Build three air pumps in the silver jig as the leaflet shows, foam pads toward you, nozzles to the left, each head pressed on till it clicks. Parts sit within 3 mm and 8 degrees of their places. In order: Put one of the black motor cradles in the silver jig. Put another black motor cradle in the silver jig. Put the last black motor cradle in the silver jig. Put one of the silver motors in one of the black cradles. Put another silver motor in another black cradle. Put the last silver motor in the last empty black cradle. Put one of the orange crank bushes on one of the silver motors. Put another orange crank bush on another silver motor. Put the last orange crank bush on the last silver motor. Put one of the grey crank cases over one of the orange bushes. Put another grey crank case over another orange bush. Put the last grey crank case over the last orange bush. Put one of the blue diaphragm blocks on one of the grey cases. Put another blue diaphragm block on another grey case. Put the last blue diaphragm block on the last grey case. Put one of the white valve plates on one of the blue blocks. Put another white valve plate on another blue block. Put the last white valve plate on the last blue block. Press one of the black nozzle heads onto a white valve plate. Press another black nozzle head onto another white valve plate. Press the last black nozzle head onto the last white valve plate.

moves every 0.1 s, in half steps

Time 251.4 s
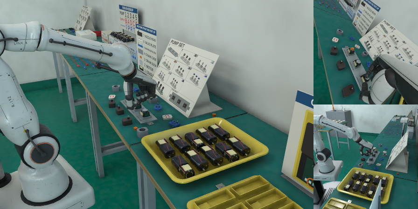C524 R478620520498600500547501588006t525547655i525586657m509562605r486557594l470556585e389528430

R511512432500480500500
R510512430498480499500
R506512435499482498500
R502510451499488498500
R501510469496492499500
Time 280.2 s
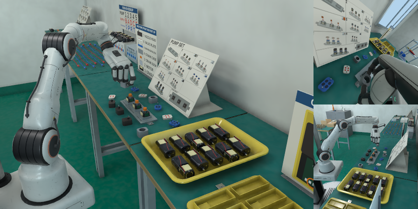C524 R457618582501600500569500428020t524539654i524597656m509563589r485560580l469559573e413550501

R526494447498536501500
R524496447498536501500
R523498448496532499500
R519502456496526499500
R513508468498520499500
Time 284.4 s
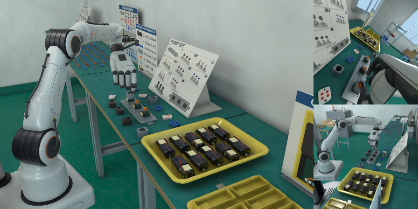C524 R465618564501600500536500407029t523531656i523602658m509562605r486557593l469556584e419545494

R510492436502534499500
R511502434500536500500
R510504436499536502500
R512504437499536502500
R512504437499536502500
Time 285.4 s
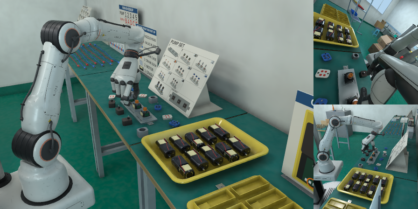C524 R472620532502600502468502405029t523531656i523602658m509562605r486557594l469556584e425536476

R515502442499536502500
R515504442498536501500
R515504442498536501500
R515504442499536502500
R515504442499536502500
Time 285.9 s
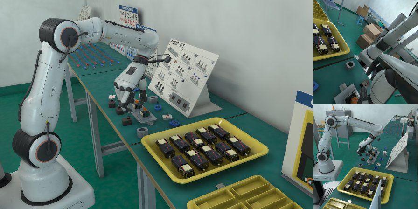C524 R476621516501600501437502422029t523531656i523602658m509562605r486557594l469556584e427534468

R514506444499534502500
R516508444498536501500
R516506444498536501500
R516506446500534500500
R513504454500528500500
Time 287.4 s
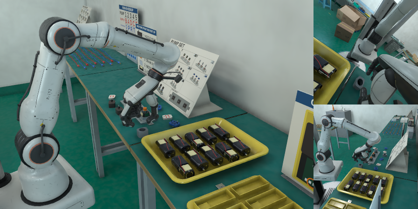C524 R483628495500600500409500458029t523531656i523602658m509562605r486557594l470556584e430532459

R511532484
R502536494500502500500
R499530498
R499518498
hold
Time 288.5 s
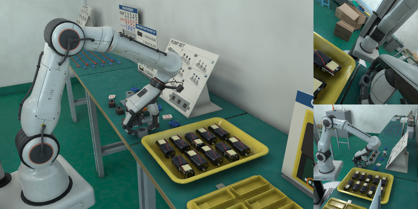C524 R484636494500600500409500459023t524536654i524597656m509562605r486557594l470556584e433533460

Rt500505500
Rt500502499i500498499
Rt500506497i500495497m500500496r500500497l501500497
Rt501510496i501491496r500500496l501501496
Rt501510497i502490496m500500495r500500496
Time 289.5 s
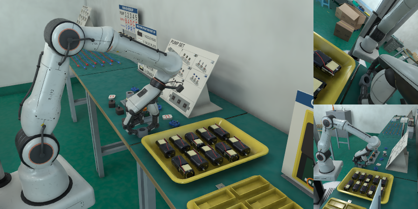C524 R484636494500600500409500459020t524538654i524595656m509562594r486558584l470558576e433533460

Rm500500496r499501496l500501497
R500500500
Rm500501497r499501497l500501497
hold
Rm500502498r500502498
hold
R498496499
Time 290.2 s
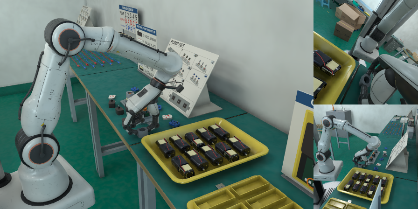C524 R484636494500600500409500459021t524538654i524595656m509564589r486560579l469559572e433533460

R498478499500498500500
R499458502500494500500
R500452513500482500500
R502458521500472500500
R500470527500466500500
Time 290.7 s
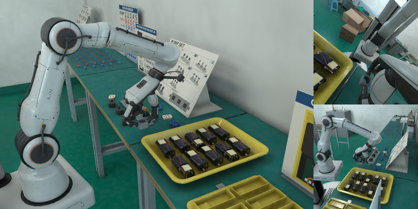C524 R485626497500600500415500448021t524538654i524595656m509564589r486560579l469559572e430532461

R500480527498464499500
R500486527498464499500
R501488525498464499500
R499490525500464500500
R499490525500464500500
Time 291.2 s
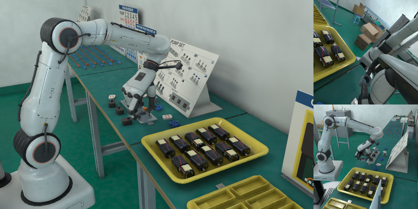C524 R485622504500600500438500422021t524538654i524595656m509564589r486560579l469559572e429533465

R501490525500464500500
R501490525499466498500
R501490525499466498500
R499490525500464500500
R501490525500464500500
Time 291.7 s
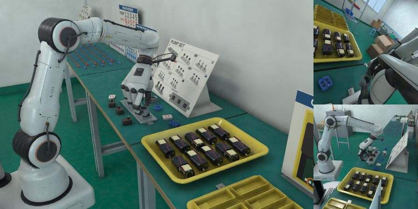C524 R485620512500600499468499405021t524538654i524595656m509564589r486560579l469559572e426533468

R501490525501464498500
R501492525501466498500
R499492525500466500500
R499492525500464500500
R501492525501464498500
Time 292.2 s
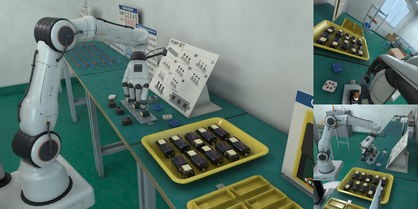C524 R485618519501600499502499400021t524538654i524595656m509564589r486560579l469559572e423533469

R501496525501464498500
R499498525500464500500
R499500525500464500500
R500502523501466498500
R499502518501474498500
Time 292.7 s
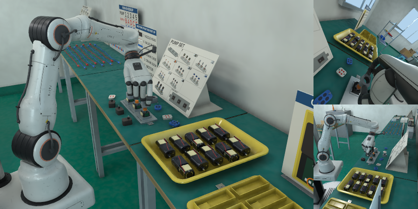C524 R486618527501600498536498407021t524538654i524595656m509564589r486560579l469559572e419532469

R499504512500480500500
R498508506
R500512500
R501512498502500499500
R501508498
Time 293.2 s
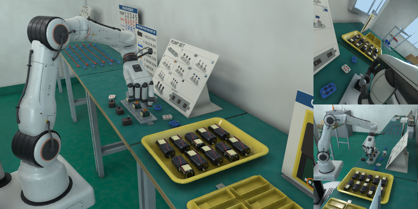C524 R486621529502600498544498410021t524538654i524595656m509564589r486560579l469559572e418532469

hold
hold
hold
R497500497
R495502496500498500500
R497510497
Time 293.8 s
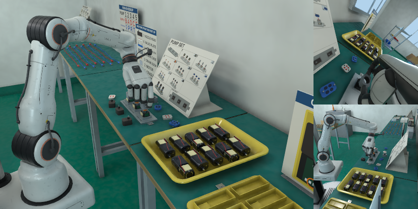C524 R485622528502600499544498410021t524538654i524595656m509564589r486560579l469559572e418532469

R499518498
R501518498
R501512498
R501510498
R499510498
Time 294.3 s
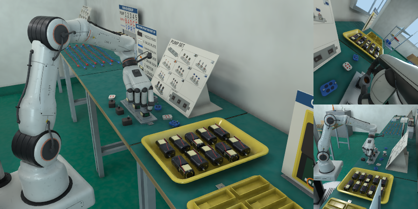C524 R485626529502600499545498411021t524538654i524595656m509564589r486560579l469559572e418532470

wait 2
Rt501508498i501492498
Rt500503499i500497499
Rt500499500i500501500
Rt500499500i500501500
Rt500498500i500502500
Rt500498500i500502500
hold
Rm500500501r500500501l500500501
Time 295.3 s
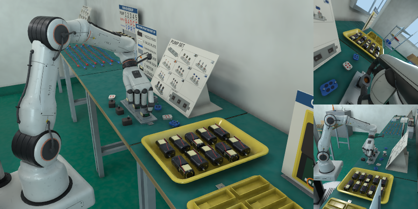C524 R485627528502600499545498411025t524535654i524599656m509564589r486560579l469559572e418532470

Rt500499500m500499507r500496504l500499502
Rm500497510r500497509l501497508
Ri500501500m500498511r500499506l501498505
Rm500500508r500500504l501498507
Rm500501505r500500503l501499506
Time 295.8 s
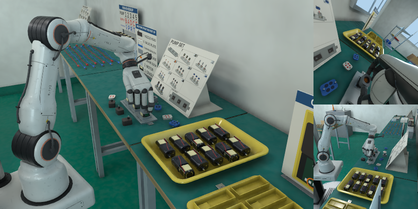C524 R485627528502600499545498411026t524534654i524600656m509561602r486557587l469556579e418532470

R501494498m500500503
R500478500m500500502r500500503
R501460504t500502500i500497500r500500504
R503458524t500503500i500498500r500500503
R507466548t500506499i500496499m500500497r500500499l500500498
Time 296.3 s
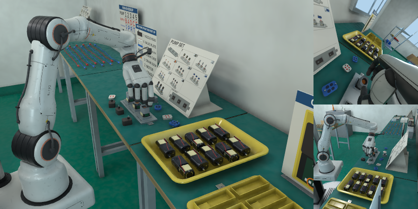C524 R485620531502600499545498411023t524535654i524598656m509562605r486557593l470556584e418532470

R509486576499500502500t500501500i500499500m500499500r500500501l500499500
R512502593501500502500t500499501m500500501l500500501
R512514593
R512516589
R510516580
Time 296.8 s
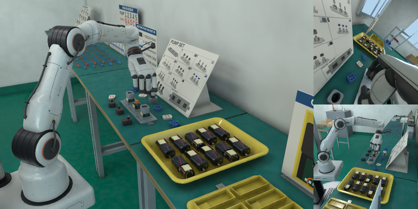C524 R488620554501600498544498410022t524536655i524597656m509562605r486557594l470556585e426544490

R508514571
R509512563504500501500
R507510554
R507508540
R504506528
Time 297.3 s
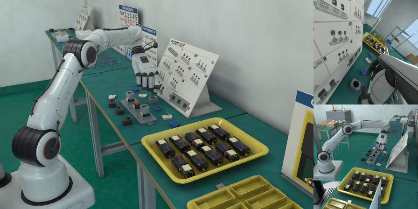C524 R490623571500600499544499410022t524536655i524597656m509562605r486557594l470556585e430558504

R502510513
R499514502
R501510498
R501504498
R501502498
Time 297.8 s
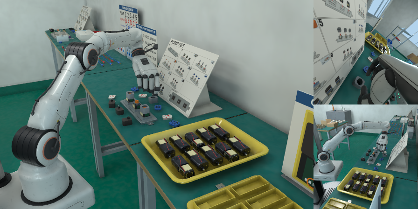C524 R490626573500600500544500410022t524536655i524597656m509562605r486557594l470556585e431560505

hold
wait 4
R499496496
hold
hold
hold
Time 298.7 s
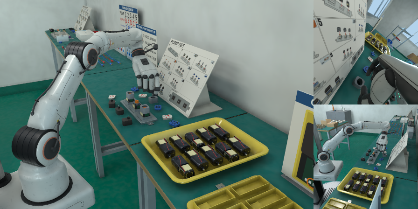C524 R490626573500600500544500410022t524536655i524597656m509562605r486557594l470556585e431559505

R508508500
R516520503
R514532502
R504536501
R499528498
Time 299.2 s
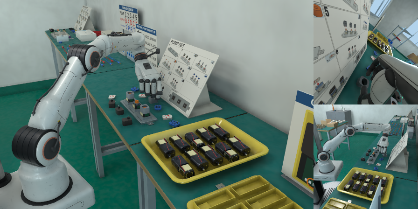C524 R493633573500600499544500410022t524536655i524597656m509562605r486557594l470556585e432562507

R499518498
hold
hold
hold
R499498498t501505500i501495500
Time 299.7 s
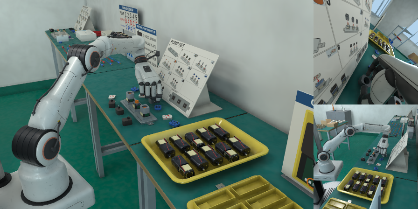C524 R493636573500600500544500410022t524536655i524597656m509562605r486557594l470556585e432562507

hold
Ri500495500
Rt500502500i500495500
Ri500495500
Rt500501499i501497499m500500499r500500499l501500499
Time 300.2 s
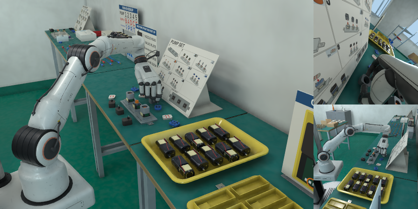C524 R493636573500600500544500410015t524540655i524591657m509562605r486557594l470556585e432562507

Rt500505497i501494497m500500495r500500496l501500496
Rt501509495i502491495
Rt501509496m500500495r500500496l501501496
Rt501511497i502489496m500500496r500500496l501501496
Rm500500496r500500496
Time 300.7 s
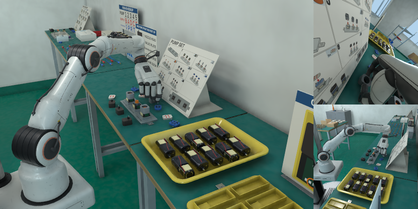C524 R493636573500600500544500410013t524542654i525589656m509562598r486557588l470557579e432562507

Rm500500496r500501496l500501497
Rm500500496r499501496l500501497
R501486498502498501500m500500496r499501496l500501497
R499466496502496501500m500500496r499501496l500501497
R496454491500490500500
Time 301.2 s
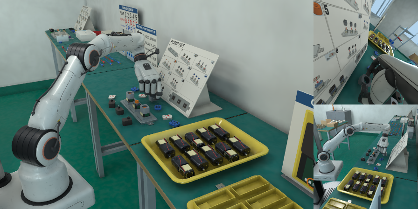C524 R492631573500600500546500411013t524542654i525589656m509562591r486558581l469558574e432561506

R492452485500478500500m500501497r500502498l500501498
R489462480500468500500
R488472478501466498500
R488480478499466498500m500501500r499502499
R486482477501466498500
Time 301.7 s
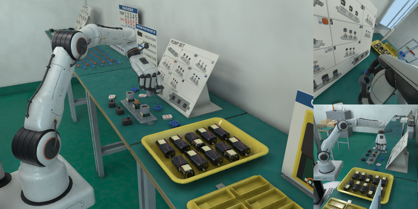C524 R490623568500600500571500430013t524542654i525589656m509563589r486560580l469559572e425547494

R485486479500466500500
R485486479501466498500
R488488478501466498500
R488486478500466500500
R486488477500466500500
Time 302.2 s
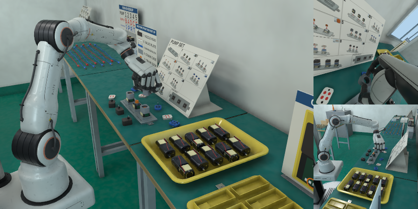C524 R486621563501600500590499457014t524542654i525589656m509564589r485561580l469559572e418536480

R486488477501466498500
R486488477501466498500
R488488478501466498500
R488488478500466500500
R488490478500466500500
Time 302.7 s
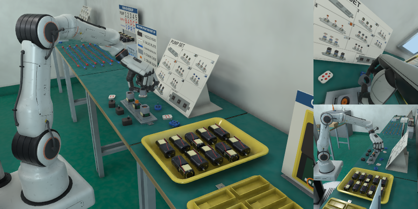C524 R483618557502600500599498489014t524542654i525589656m509564589r485561580l469559572e412530464

R486490477500466500500
R486492477501466498500
R485494479501466498500
R485498479500466500500
R488498478500468500500
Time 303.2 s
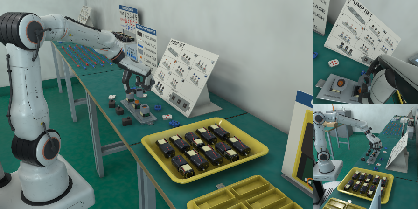C524 R479617552503600500597497523014t524542654i525589656m509564589r485561580l469559572e407526450

R488500478500468500500
R487502480500470500500
R490504485500476500500
R495506490500484500500
R497512495
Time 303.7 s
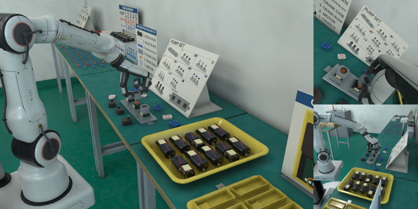C524 R476619548504600499590497544014t524542654i525589656m509564589r485561580l469559572e403526441

R501514498
R501510498t502510497
R501504498
hold
hold
hold
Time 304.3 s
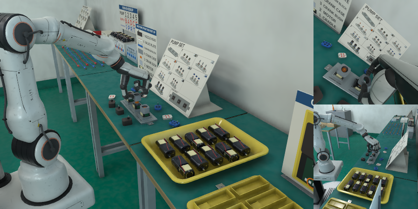C524 R476621548504600500590497543014t525542654i525589656m509564589r485561580l469559572e403526441

R499502498502502501500
R499504496
R499512496
R501520498
R501520498
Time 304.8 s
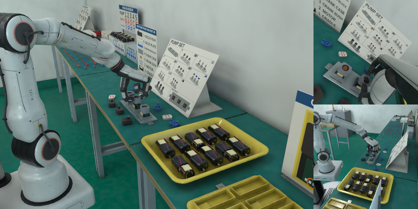C524 R476625548504600500590497543014t525541654i525589656m509564589r485561580l469559572e404526442

R501512498
R501508498
R501508498
hold
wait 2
R498500499t501505498i501495498
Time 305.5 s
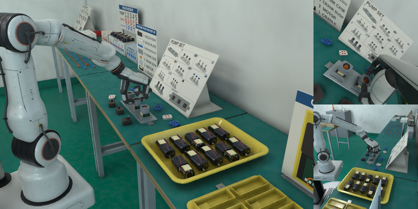C524 R476627548504600500590497543014t525541654i525589656m509564589r485561580l469559572e404526443

Rt500501500i500499500
Rt500499500i500501500
Rt500498500i500501500
Rt500498500i500502500
Rt500497500i500502500
Ri499503499
